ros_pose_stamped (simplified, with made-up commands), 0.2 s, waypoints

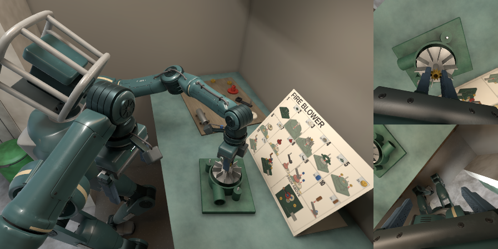R 277 -221 303, -1 0 -100, -35 -94 0, 110. L 539 -28 121, -1 0 -100, 54 84 -1, 22. Base. Camera 416 -517 733, -3 75 -67, 100 5 1
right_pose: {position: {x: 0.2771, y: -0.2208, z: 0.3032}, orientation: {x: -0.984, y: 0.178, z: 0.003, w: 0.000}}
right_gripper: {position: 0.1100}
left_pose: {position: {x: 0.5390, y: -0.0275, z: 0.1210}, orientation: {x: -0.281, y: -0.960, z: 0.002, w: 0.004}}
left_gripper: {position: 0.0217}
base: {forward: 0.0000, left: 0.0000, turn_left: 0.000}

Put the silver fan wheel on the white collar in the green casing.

right_pose: {position: {x: 0.2771, y: -0.2207, z: 0.3032}, orientation: {x: -0.985, y: 0.175, z: 0.004, w: -0.001}}
left_pose: {position: {x: 0.5389, y: -0.0275, z: 0.1058}, orientation: {x: -0.280, y: -0.960, z: 0.002, w: -0.001}}
left_gripper: {position: 0.0006}
base: {forward: -0.0007, left: 0.0000, turn_left: 0.000}
